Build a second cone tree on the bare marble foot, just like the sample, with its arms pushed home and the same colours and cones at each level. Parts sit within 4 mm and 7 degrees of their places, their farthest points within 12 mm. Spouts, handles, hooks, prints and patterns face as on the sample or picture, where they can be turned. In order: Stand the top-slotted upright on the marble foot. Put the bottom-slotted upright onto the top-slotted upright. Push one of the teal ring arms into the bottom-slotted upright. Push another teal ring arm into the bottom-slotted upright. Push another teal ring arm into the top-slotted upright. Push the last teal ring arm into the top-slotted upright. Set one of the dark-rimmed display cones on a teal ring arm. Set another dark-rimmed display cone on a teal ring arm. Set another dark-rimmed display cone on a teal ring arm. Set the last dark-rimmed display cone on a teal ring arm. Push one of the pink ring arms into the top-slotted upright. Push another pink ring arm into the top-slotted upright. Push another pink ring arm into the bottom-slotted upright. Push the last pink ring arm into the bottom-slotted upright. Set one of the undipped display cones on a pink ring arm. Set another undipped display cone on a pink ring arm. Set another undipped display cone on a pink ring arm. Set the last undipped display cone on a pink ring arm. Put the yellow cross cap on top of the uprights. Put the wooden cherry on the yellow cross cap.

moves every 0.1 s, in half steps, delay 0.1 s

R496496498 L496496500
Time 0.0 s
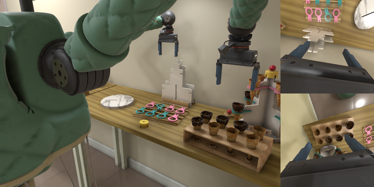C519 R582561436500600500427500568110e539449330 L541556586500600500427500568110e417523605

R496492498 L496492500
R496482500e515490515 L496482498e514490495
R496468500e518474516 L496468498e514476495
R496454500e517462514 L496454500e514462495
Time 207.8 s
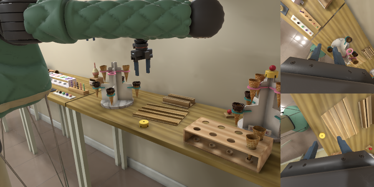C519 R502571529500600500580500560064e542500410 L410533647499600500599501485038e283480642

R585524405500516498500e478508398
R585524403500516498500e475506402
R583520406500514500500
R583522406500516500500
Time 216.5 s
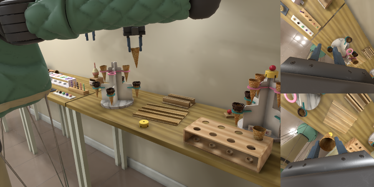C519 R488540541501600500599499517048e543486427 L409533648499600500599501486038e283480642

R418524584502498500500
R417532582502496500500
R414534585e471520635
R417532580e466516626
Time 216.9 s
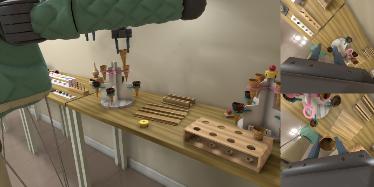C519 R471546560501600500598499519048e540487454 L410533648499600500599501486038e283480642

R423530578502498500500
R439526560502496500500
R452516545
R474508525
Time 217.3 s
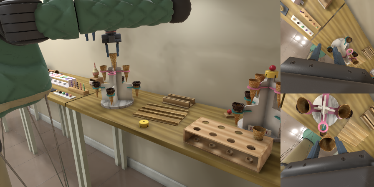C519 R455552576501600500598499521048e533490477 L409533648499600500599501486038e283480642

R489502509
R496498500
hold
hold
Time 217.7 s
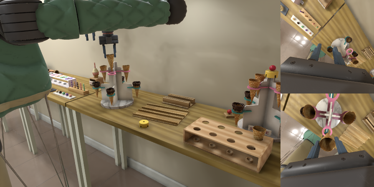C519 R451554580501600501598499521048e531491482 L410533647499600500599501486038e283480642

hold
hold
hold
R503498494
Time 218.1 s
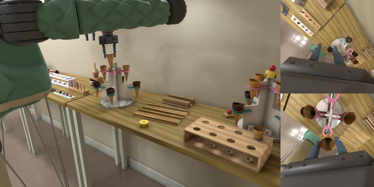C519 R451554580501600501598499521048e530491482 L409533648499600500599501486038e283480642

R503498492
hold
hold
hold
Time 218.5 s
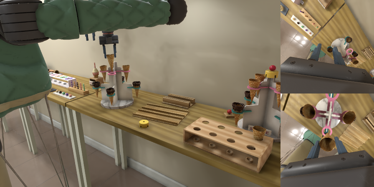C519 R451554580501600501598499521048e531491481 L410533647499600500599501486038e283480642

hold
hold
hold
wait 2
R500504496
